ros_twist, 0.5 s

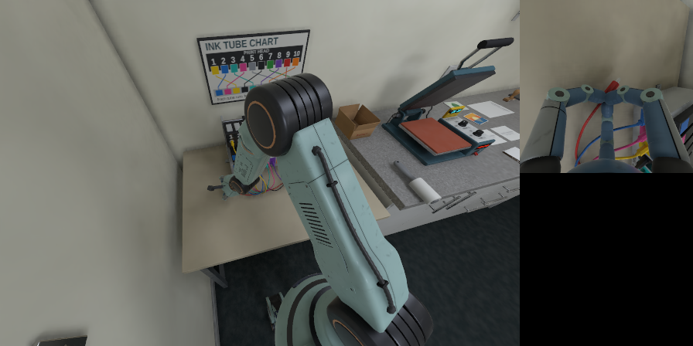R 519 226 877, 51 29 -81, 80 -51 31, 1, tips 0 -9 132, 5 3 130, -7 6 133. Base. Head -14 52. Camera 43 191 1556, 60 -15 -78, -25 -97 0

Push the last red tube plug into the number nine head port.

twist: {linear: {x: -0.211, y: -0.076, z: 0.019}, angular: {x: -0.29, y: 0.10, z: -0.46}}
gripper: {position: 0.000}
thumb: {thumb_x: 0.000, thumb_y: 0.008, thumb_z: -0.007}
index: {index_x: -0.009, index_y: -0.004, index_z: -0.009}
middle: {middle_x: 0.008, middle_y: -0.006, middle_z: -0.010}
cmd_vel: {linear: {x: 0.000, y: 0.000}, angular: {z: 0.000}}
head: {pan: 0.00, tilt: 0.00}
